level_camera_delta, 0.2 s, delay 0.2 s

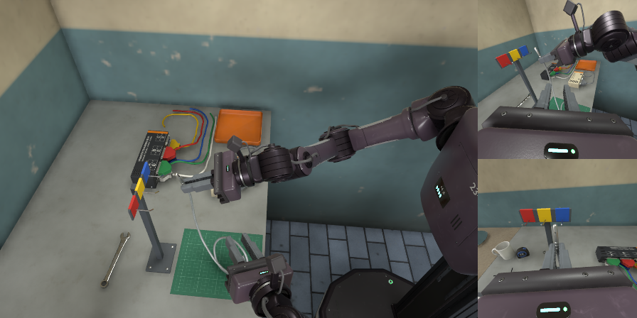R -117 631 481, -95 32 -3, -4 -2 100, 7. L -1 627 336, -39 27 88, 91 23 34, 24. Camera 933, 0 75 67, 100 0 0

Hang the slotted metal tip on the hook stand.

R484499506501521487493 L500500500
